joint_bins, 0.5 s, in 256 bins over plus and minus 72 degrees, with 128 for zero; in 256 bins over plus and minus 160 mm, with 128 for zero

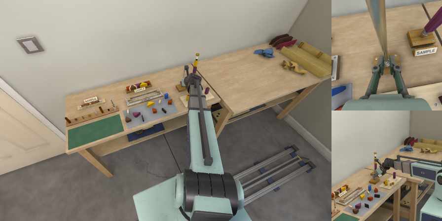R joints 27 79 86 88 22 -38 148, 762 -310 63, 70 -10 -71, -14 -99 0, 14. Torso joints 656. Camera 24 141 838, 56 -23 -80, -39 -92 0

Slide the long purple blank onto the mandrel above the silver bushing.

128 128 128 128 128 128 128 90 128
